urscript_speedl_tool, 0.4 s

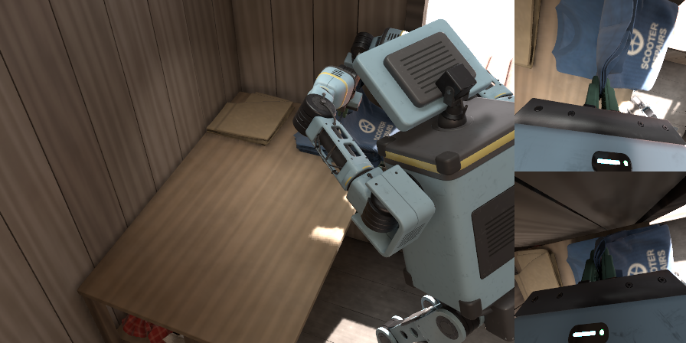R 292 1193 1802, 2 92 38, 90 14 -40, 7. L 210 1194 1603, 1 93 36, 90 15 -40, 6. Base. Camera 1402, -5 67 74, 100 8 0

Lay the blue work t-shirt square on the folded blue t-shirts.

speedl(in_tool([-0.016, -0.032, 0.040, 0.04, 0.00, 0.02]), a=5) # right
rq_move(243) # right
speedl(in_tool([-0.014, -0.032, 0.042, 0.04, 0.00, 0.02]), a=5) # left
rq_move(250) # left
set_base([0.000, 0.000, 0.000])
